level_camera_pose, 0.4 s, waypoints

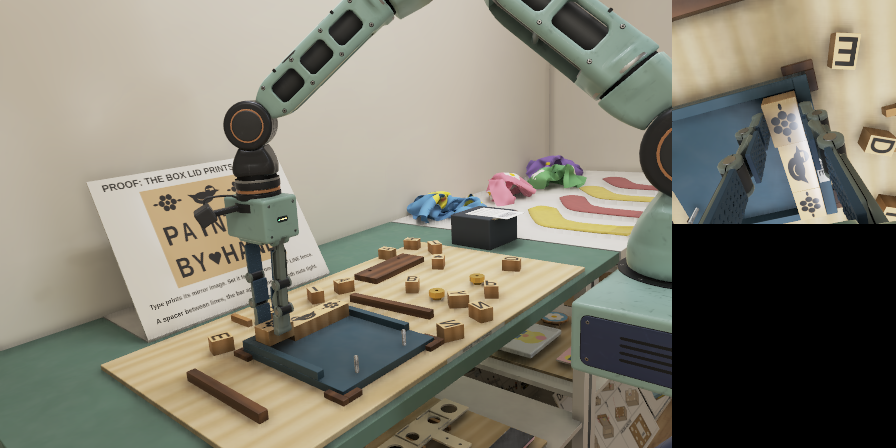R -121 311 779, -1 100 0, -71 -1 71, 33. Base. Camera 379, -2 22 97, 100 8 0
R470578445499600500429499571033 B500500500

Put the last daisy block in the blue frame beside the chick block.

R470580445499600500429499571027
